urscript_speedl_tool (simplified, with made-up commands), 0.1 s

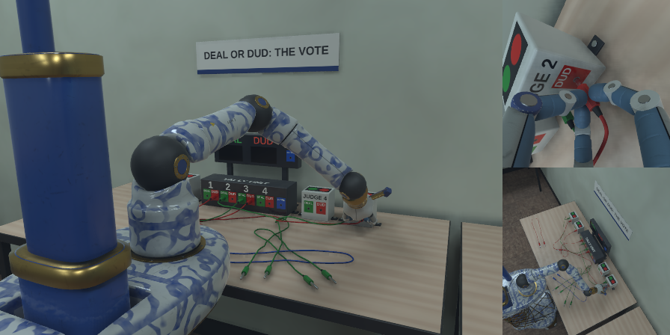R 341 442 1253, 31 60 73, -23 80 -56, 8, tips 0 -7 141, 13 4 144, -14 3 144. Base. Camera 489, 0 21 98, 100 2 0

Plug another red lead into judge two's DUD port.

speedl(in_tool([0.002, 0.051, -0.050, 0.76, 0.11, 0.01]), a=5)
rq_move(238)
set_thumb([0.000, 0.000, 0.000])
set_index([0.000, 0.000, 0.000])
set_middle([0.000, 0.000, 0.000])
set_base([0.000, 0.000, 0.00])
